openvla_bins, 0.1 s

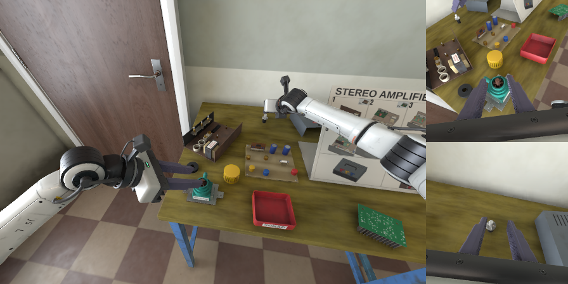R 273 -144 786, 6 -6 100, 100 5 -6, 44. L -59 100 483, 65 21 73, 52 58 -63, 44. Base. Head -11 43. Camera 1318, 0 -73 -68

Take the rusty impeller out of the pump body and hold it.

128 128 128 128 128 128 87 130 129 131 128 128 128 88 128 128 128 128 128
